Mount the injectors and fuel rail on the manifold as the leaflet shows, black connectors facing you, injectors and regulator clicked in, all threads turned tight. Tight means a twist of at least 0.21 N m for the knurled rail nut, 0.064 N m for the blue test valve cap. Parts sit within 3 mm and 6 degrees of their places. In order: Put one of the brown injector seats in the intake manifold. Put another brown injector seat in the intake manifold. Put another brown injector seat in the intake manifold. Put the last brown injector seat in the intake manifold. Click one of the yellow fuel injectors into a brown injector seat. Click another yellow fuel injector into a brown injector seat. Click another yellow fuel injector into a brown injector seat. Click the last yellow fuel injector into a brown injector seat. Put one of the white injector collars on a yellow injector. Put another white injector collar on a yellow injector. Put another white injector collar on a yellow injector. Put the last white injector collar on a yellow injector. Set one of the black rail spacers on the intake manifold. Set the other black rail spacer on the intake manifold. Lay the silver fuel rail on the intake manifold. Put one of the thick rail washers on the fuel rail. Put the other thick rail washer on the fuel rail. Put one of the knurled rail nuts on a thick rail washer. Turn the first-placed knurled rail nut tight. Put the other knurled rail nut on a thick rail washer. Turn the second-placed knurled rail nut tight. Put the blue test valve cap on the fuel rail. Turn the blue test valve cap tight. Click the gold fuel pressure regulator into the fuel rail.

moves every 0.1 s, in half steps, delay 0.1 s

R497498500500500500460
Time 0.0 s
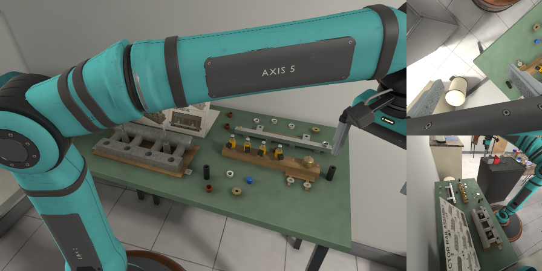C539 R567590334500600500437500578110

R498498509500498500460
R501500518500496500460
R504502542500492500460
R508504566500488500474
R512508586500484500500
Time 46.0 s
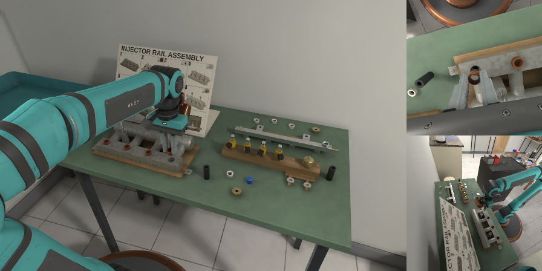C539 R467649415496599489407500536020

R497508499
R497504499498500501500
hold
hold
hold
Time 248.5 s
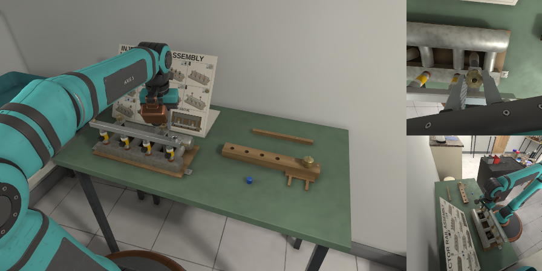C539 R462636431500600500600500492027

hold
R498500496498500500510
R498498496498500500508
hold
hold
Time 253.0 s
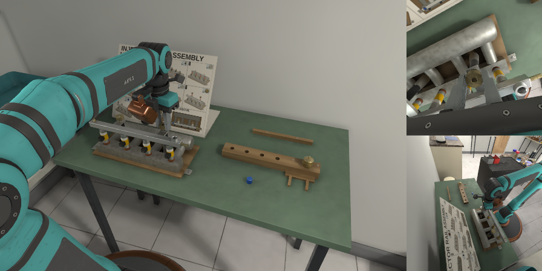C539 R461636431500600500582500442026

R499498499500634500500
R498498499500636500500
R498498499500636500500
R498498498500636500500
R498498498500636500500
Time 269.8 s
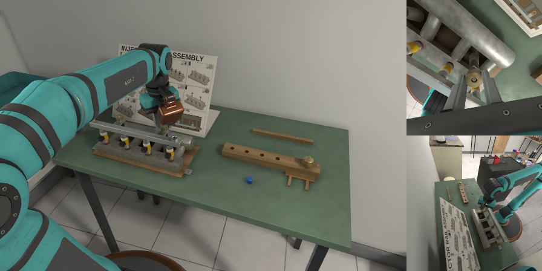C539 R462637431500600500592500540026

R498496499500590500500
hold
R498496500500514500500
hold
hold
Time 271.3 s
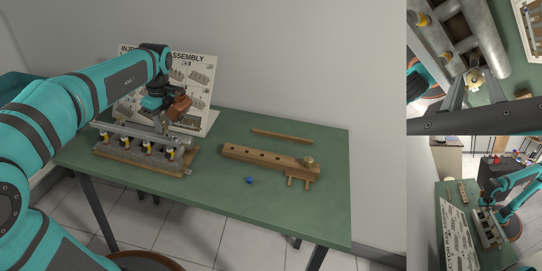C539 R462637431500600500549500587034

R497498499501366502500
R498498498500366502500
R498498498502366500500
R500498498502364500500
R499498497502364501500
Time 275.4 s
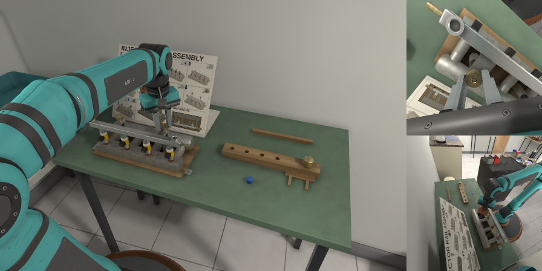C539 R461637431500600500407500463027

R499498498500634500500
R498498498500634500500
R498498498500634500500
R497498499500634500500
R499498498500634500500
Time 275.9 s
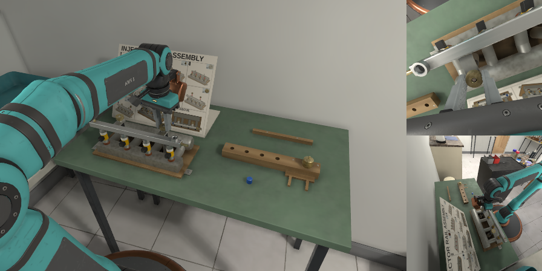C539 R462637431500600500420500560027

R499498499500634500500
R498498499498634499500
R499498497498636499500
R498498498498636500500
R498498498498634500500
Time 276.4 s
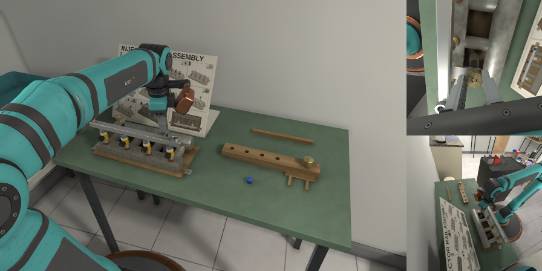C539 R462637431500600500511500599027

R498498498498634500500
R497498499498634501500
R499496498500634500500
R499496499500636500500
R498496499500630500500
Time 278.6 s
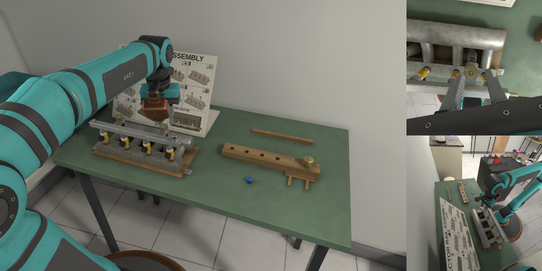C539 R463630430500600500600500498036

R566484466500460500500
R572486464500456500500
R573490462500456500500
R575496461500456500500
R574508462501456498500
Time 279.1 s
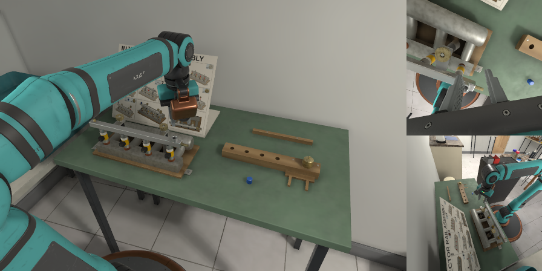C539 R478627423499600500596501528036

R576522462501456498500
R574532463499456497500
R574540463499456497500
R575544463499456497500
R575546461501456498500
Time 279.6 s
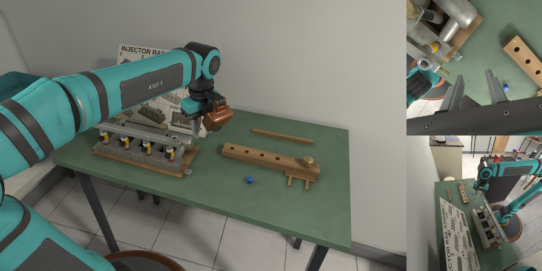C539 R495633415499600500581500559036

R575548462500456500500
R574548462499454499500
R575550463500454497500
R574550463500456497500
R574550463500456497500
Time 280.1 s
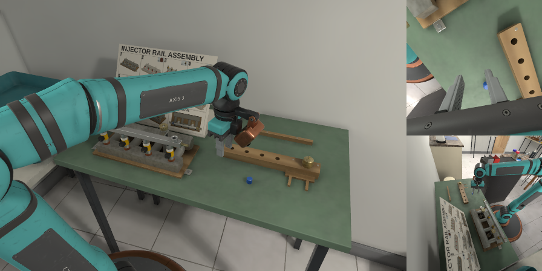C539 R511643407499600500556500583036

R574548463499456498500
R571548463499458498500
R562546467499462498500
R545542476499474498500
R525536486499484498500
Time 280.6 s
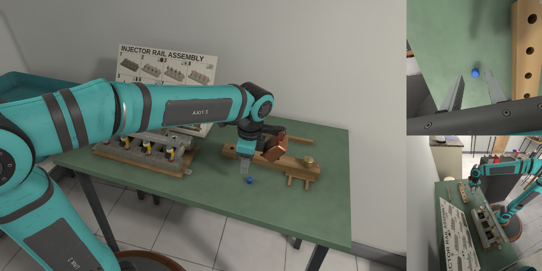C539 R527654399499600500528500596036

R509526493
R501516498
hold
R500502500
hold
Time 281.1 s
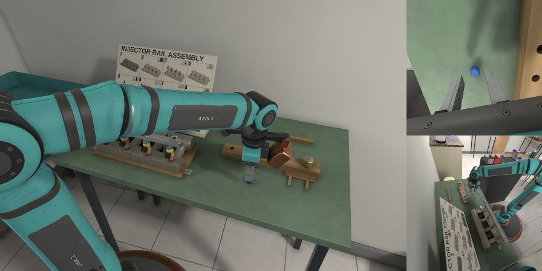C539 R529659398500600500524500597036

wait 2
R500510500
R500522500
R500532500
R500532498
R498524499
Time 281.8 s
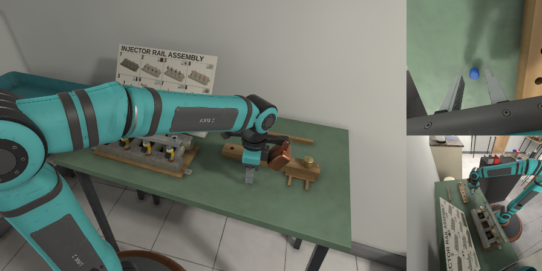C539 R529662399500600500524500597036

R498514499
hold
R500502500
hold
R500500498500500500464
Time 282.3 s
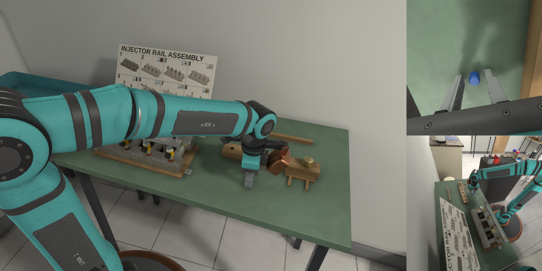C539 R529666399500600500524500597036

R498498499
hold
hold
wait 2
R500484498
R498470499
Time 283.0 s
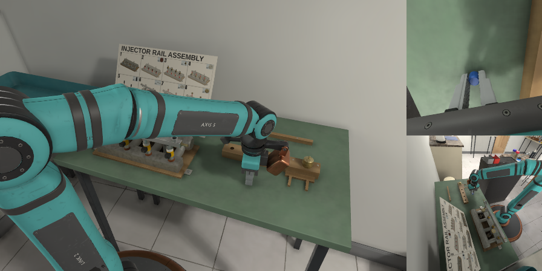C539 R529666399500600500524500597017

R494452501500496500500
R484442504500492500500
R464438511500482500500
R441438519500472500500
R420436526502462500500
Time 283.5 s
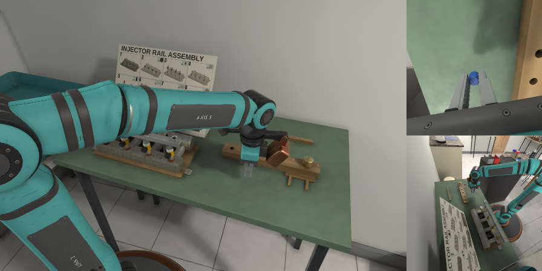C539 R527657399500600500519500598017

R409436530500456502500
R404436530500454502500
R404438530500452502500
R404438531502452502500
R403438530502454502500
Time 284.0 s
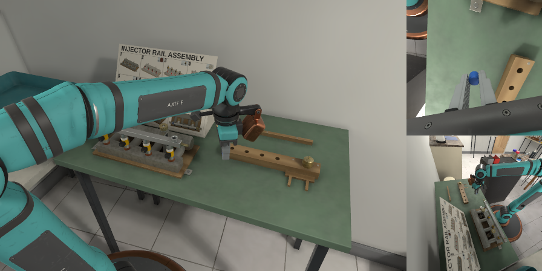C539 R508643406501600499487501599017

R404436531502454502500
R402436531501454502500
R402440531501452503500
R401448531501452503500
R403462530500454500500
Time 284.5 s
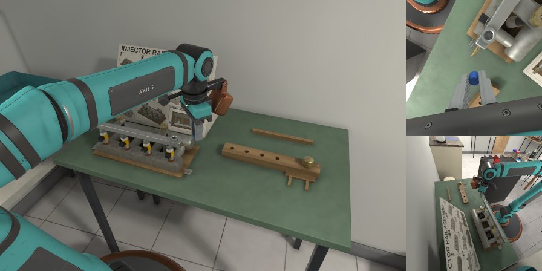C539 R487630413500600500453500588017

R403478531500454500500
R403490531500454503500
R403496531500452503500
R403498531500452503500
R402498531501452501500
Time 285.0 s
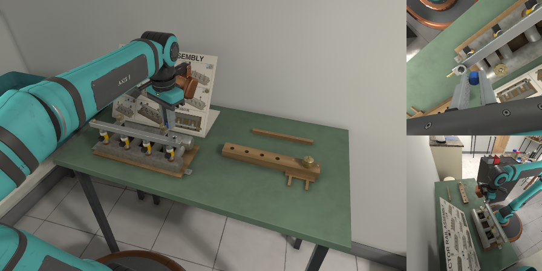C539 R466625419501600500425501566017

R403498531501454502500
R403500530501454502500
R403500531501454502500
R402500531501454502500
R403498531501452502500
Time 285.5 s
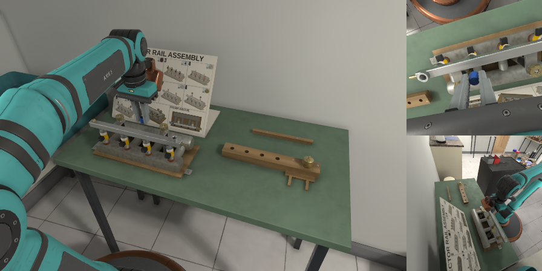C539 R445625426501600500407501536017

R403500532501452502500
R402500530500452502500
R401500531500454502500
R402500532500454502500
R402500533500454502500
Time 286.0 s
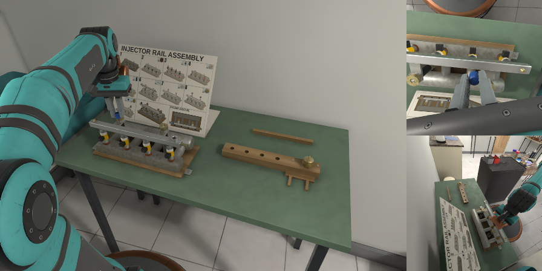C539 R424625433501600500400501501017

R406500530500454502500
R411502528500458502500
R432510521500468502500
R457520513499480502500
R479522506499490502500
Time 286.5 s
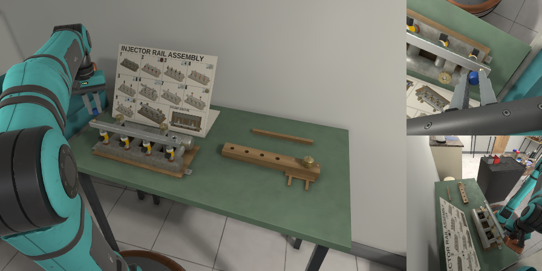C539 R405625440501600500405501469017

R491516501
R496508499
hold
R499500497
hold
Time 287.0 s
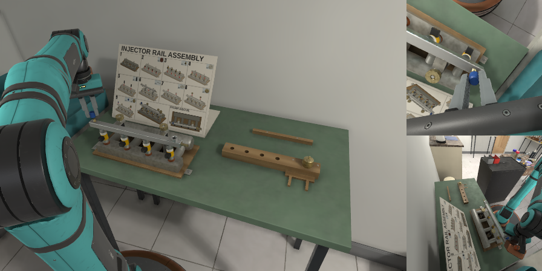C539 R402629441500600500407500465017

hold
hold
hold
R501498498
hold
R501498496
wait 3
R499506497
R499514497
R499516497500498500500
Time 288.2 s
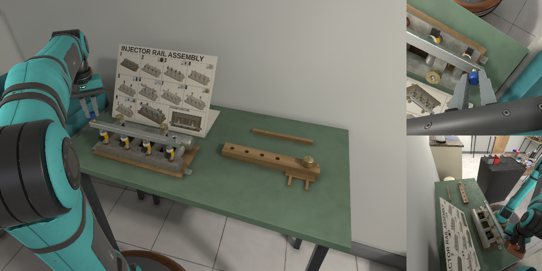C539 R402629441500600500406500465017

R501514498
R501510498
R501510498
hold
R498504499
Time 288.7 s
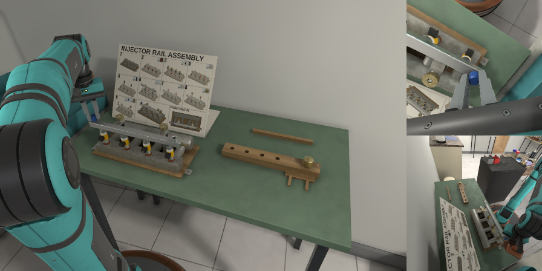C539 R402633440500600499407500464017

hold
R498502499503500499500
hold
hold
R500502500500542500500
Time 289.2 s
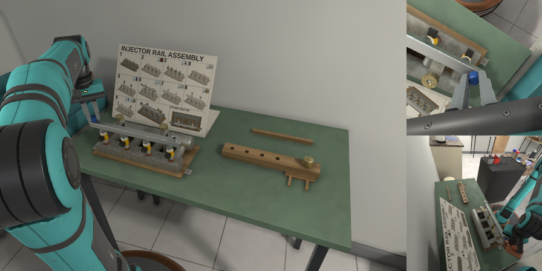C539 R402633440500600500407500464017

R500502500500584500500
R500502500501616498500
R500502500502624498500
R498502500502626498500
R500502500502626498500
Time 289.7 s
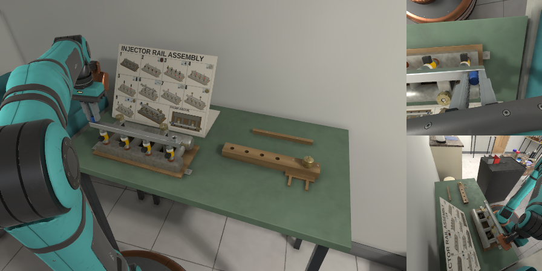C539 R402633440500600500405500530017

R500502500500626500500
R500502500500626500500
R499502499501626499500
R498502499499626497500
R498500499499626497500
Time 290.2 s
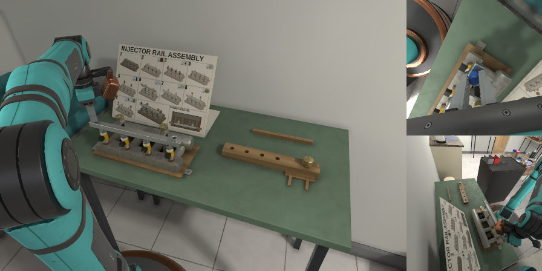C539 R402633440500600501469499595017

R498500500500626500500
R498500500500626500500
R500500500500626500500
R500500500500626500500
R500500500500618500500
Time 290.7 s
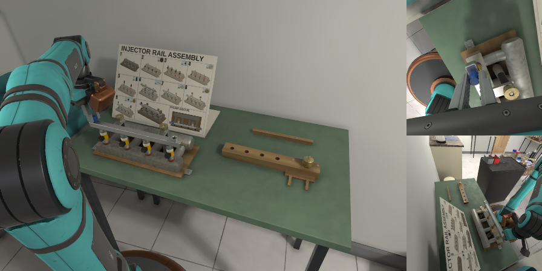C539 R402633440500600500560500580017

R500500500500584500500
hold
hold
hold
hold
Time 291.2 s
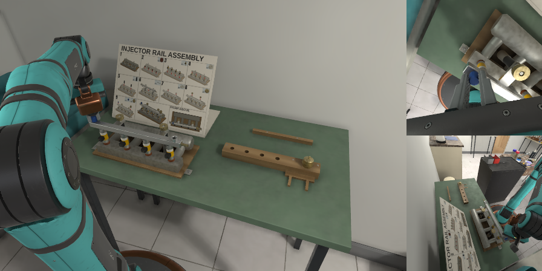C539 R402633440500600500589500545017

R498500499500500500510
R498500499500500500508
hold
hold
R499496497500476500500
R499496497500432500500
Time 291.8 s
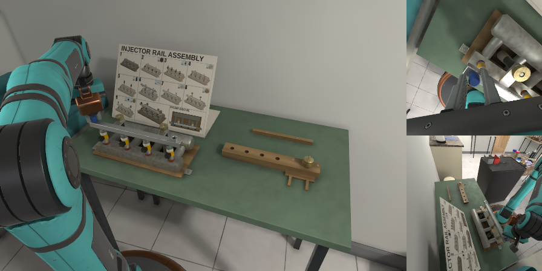C539 R402633441500600500589500545025

R499498497500392500500
R500498497502370501500
R500498497501364501500
R501498497500364500500
R499498498500364500500
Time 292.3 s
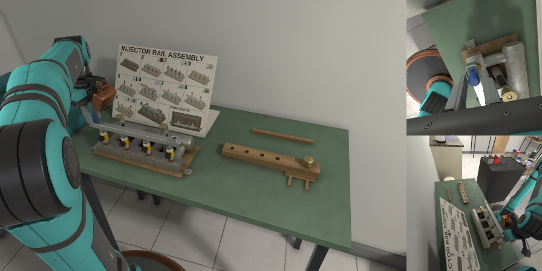C539 R402633440500600500535500594025

R500498498502364500500
R500498498502364500500
R501498496502364501500
R499498497500364500500
R500498497500364500500
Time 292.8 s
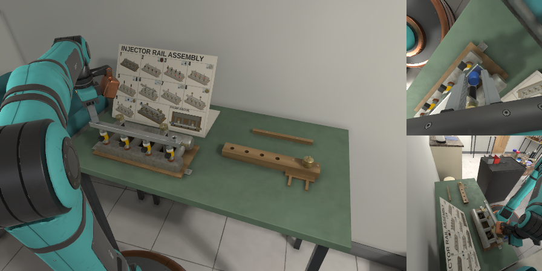C539 R402633441500600500437500578025

R499498498500364500500
R499498498500364500500
R499496498500364500500
R500496498500364502500
R500498498500364502500
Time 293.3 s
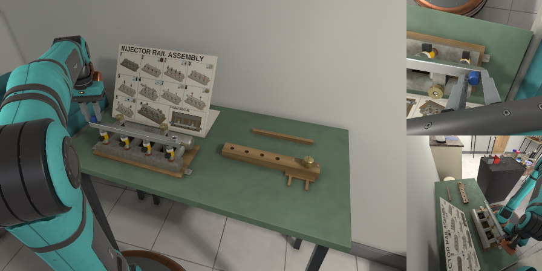C539 R402633441501600500401501485025

R499498497499364502500
R499498497500364500500
R500498497500364500500
R501498497500364500500
R499498498500364500500
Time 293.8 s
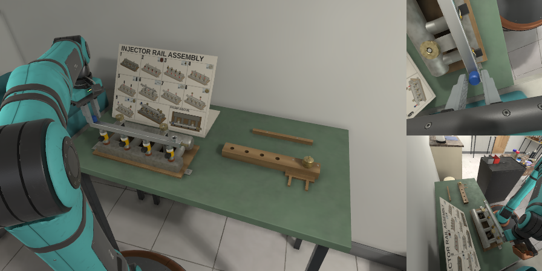C539 R402633440500600500463500407025

R500498498500364500500
R500498498500364500500
R500498498500364500500
R499498497500364500500
R500498497500364500500
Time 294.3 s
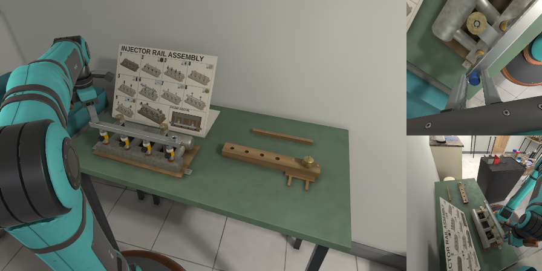C539 R402633441500600501562500421025

R500498497500364500500
R499498498500390500500
R499498498500434500500
hold
hold
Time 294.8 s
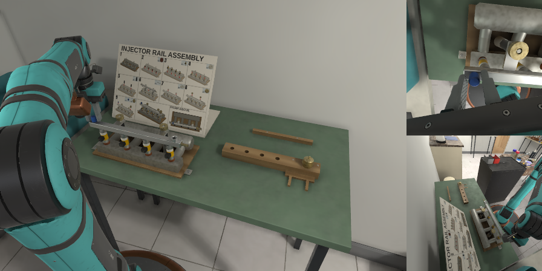C539 R402633441500600501600500498025

R498496496500500498475
hold
R498498498500500500500
hold
R500498498500524500500
